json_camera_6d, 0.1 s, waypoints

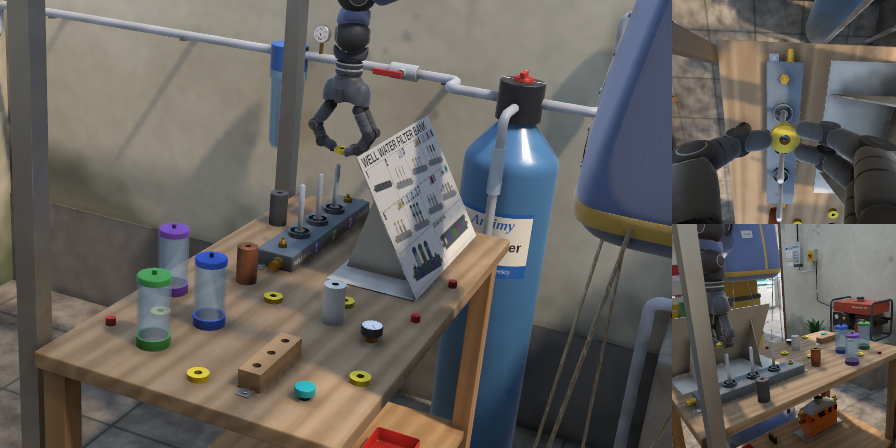R 12 -164 2220, -9 93 35, 90 22 -37, 25, tips 0 -25 158, 15 22 159, -15 23 160. Base. Camera 798, 8 -93 -35
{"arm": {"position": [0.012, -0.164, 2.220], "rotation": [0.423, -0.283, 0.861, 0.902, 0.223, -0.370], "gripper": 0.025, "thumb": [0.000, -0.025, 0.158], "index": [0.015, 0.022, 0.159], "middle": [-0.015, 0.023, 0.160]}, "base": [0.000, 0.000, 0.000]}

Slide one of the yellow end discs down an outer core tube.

{"arm": {"position": [0.009, -0.156, 2.217], "rotation": [0.438, -0.276, 0.856, 0.895, 0.226, -0.385], "gripper": 0.011, "thumb": [0.000, -0.023, 0.156], "index": [0.015, 0.020, 0.159], "middle": [-0.015, 0.019, 0.159]}, "base": [0.000, 0.000, 0.000]}
